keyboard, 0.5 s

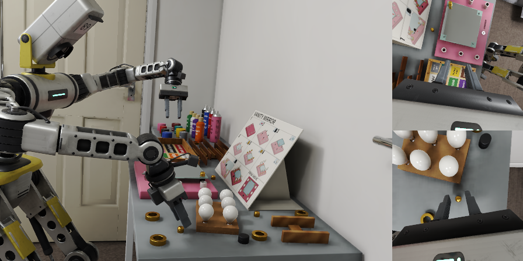R -3 392 897, 43 88 21, 44 0 -90, 35. L -71 220 1483, 9 88 -47, -98 0 -20, 36. Base. Camera 430, 2 18 98, 100 -8 0

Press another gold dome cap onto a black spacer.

R> a2 f18 w1
